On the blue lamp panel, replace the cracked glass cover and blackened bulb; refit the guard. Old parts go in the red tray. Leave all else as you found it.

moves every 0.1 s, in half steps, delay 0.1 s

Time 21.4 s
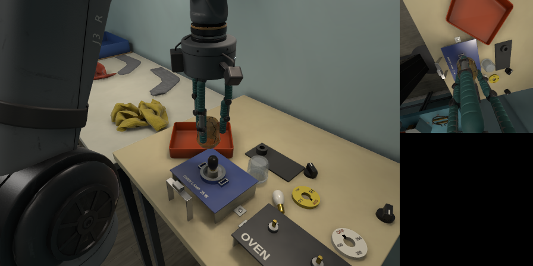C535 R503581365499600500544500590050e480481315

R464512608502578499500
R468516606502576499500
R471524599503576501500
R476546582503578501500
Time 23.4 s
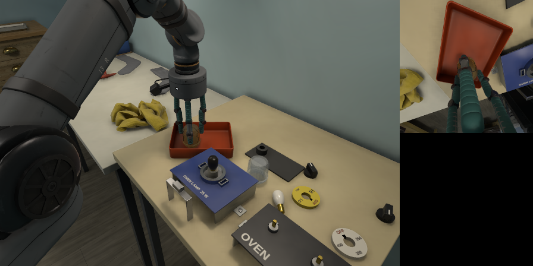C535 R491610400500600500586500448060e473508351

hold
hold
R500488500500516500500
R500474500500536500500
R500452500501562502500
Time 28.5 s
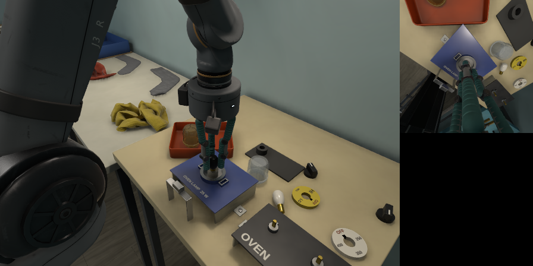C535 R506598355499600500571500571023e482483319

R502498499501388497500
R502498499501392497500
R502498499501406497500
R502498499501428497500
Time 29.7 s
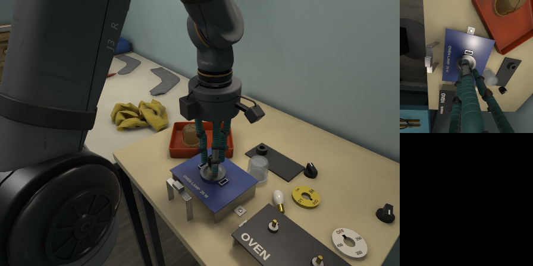C535 R506598354500600500502500600033e484483317

R498500501500618500500
R500500500501618502500
R500500500501616502500
R500500500501618502500
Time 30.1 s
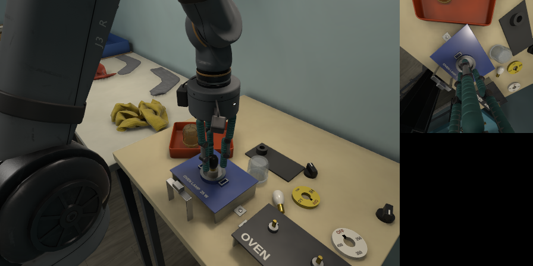C535 R506598355500600500578500563032e482483319

R500500500500618500500e484502512
R500500500500620500500
R498500501501618502500
R500500500501618502500
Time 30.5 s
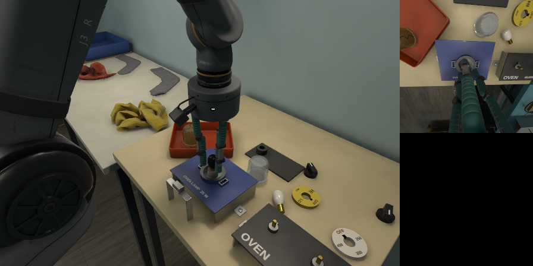C535 R506598355500600500598500479032e479483321

R502500499500618500500
R500500500500616500500
R498502501501618502500
R500502500501618502500
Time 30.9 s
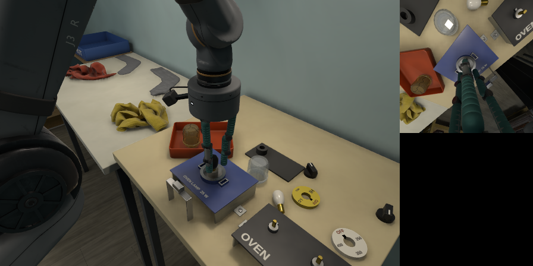C535 R506598355500600500546500411032e477484322

R502500499500618500500
R500498500500618500500
R500500500500616500500
R500500500500616500500
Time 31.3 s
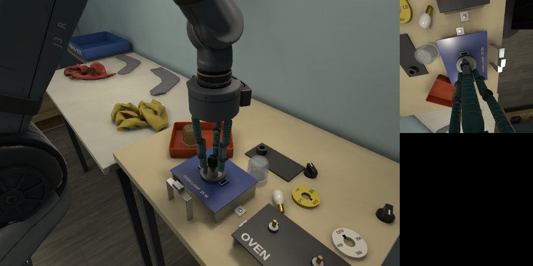C535 R506598355500600500460500408032e475485323

R500500500500614500500
R500500500500600500500
R500500500500570500487
R500500500500512500500
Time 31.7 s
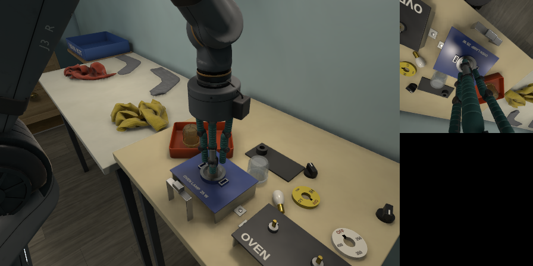C535 R506598355500600500405500467032e473486324

R500500500500454500500
R500498500500414500500
R502498499499392498500
R502498499499384498500
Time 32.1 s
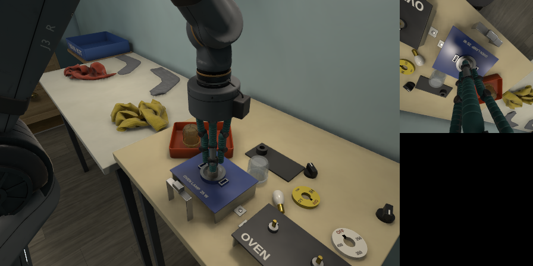C535 R506598355500600500415500448024e474485323

R502498499499382498500
R502498499500380500500
R502498499499382498500
R502498499499382498500
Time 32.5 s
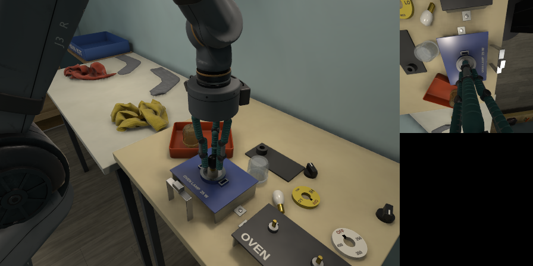C535 R506598355500600500486500401024e476484323

R502498499499384498500
R502498499499382498500
R502498499499382498500e504498495
R502498499499380498500
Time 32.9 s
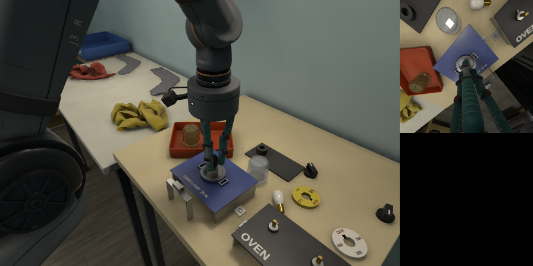C535 R506598355500600500567500426024e478484321

R502498499499382498500
R502498499499382498500
R502498499499384498500
R502498499501382497500
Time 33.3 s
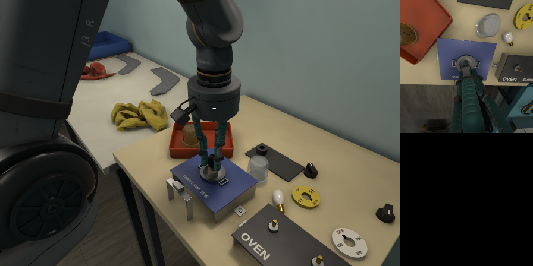C535 R506598355499600500600501506023e480483320

R502498499501382497500
R502498499501384497500
R502498499501382497500
R502498499500382496500
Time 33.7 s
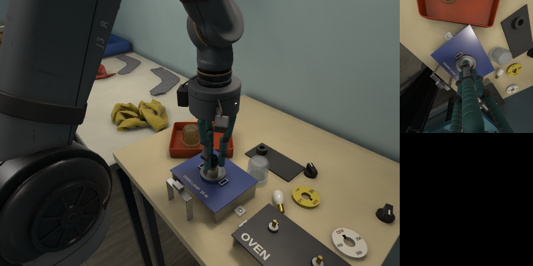C535 R506598355499600500558500581023e483483318

R502498499500384496500
R502498499501402497500
R502498499499424498500
R500498500499458498500
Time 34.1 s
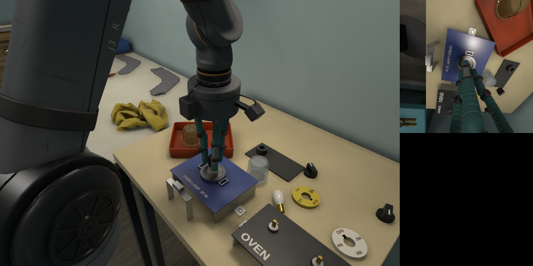C535 R506598355500600500480500598023e485484317

hold
hold
R502498499500530500510e492496505
R502498499500562500509
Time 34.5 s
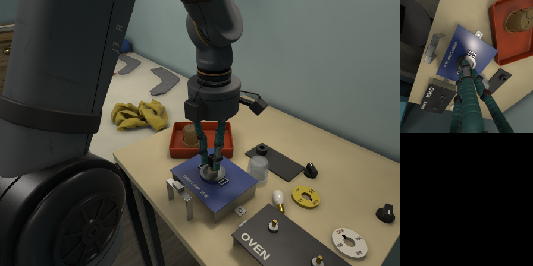C535 R506598355500600500462500592023e485484317

R500498500500590500500
R500500500500608500500
R500502500500618500500
R498502501500618500500
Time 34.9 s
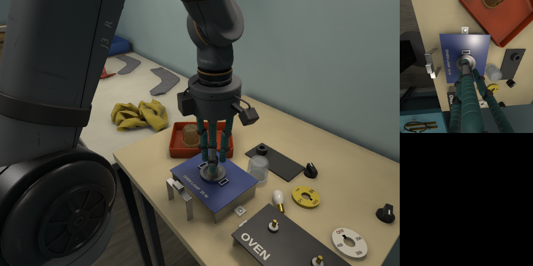C535 R506598354500600500523500597033e483483318

R498500501500618500500
R500500500501618502500
R502500499501618502500
R502500499501618502500
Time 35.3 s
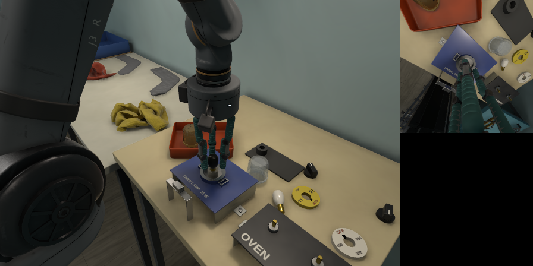C535 R506598355500600500590500544033e481483319

R500500500500618500500
R498500501500618500500
R500500500501616502500
R502500499501616502500
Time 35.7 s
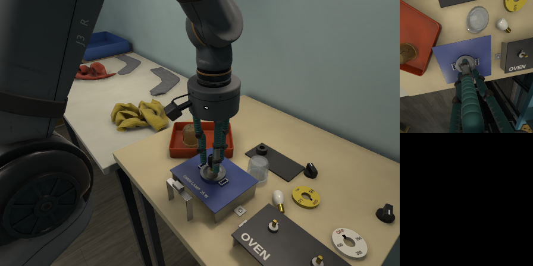C535 R506598355500600500591500458033e479483321

R500500500500618500500
R498500501500620500500
R498500501501618502500
R502500499501618502500
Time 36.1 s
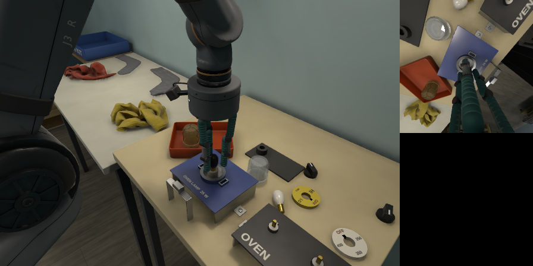C535 R506598355500600500525500403033e477484322

R502500499500618500500
R500500500500616500500
R498500501500616500500
R500500500500614500500
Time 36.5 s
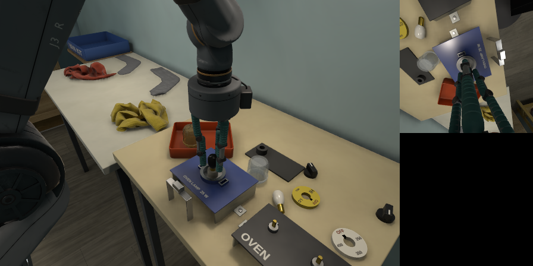C535 R506598355500600500441500420033e475485323

R500500500500598500500
R500500500500570500487
R500500500500512500500
R500500500500456500500
